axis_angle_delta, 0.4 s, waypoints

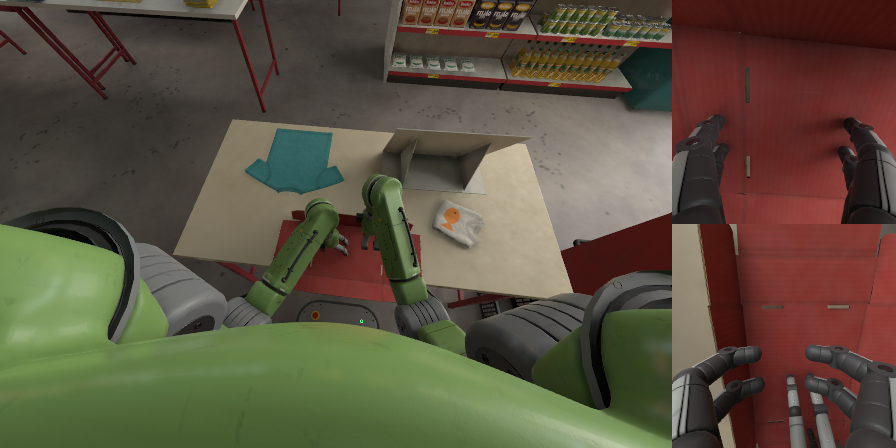R 386 -73 77, -4 -2 -100, -100 -2 4, 42, tips 18 -29 131, 18 29 131, -18 29 131, -18 -29 131. L 348 74 15, 0 0 -100, 6 -100 0, 126, tips 19 74 146, 18 -74 147, -18 -74 146, -18 74 146. Base. Camera 89 7 781, 42 5 -91, 11 -99 0

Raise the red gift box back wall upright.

right position: -7.5 -0.3 -0.5; rotation: 0.01 -1.00 -0.01 6.3; gripper: 4.1; thumb: 0.0 0.0 0.0; index: 0.0 0.0 0.0; middle: 0.0 0.0 0.0; ring: 0.0 0.0 0.0
left position: -0.2 0.1 -0.9; rotation: 0.09 0.62 0.78 0.6; gripper: 11.7; thumb: 0.1 -0.3 0.1; index: 0.0 0.3 0.1; middle: 0.0 1.0 0.4; ring: 0.0 -0.7 0.3
base: 0.0 0.0 0.0
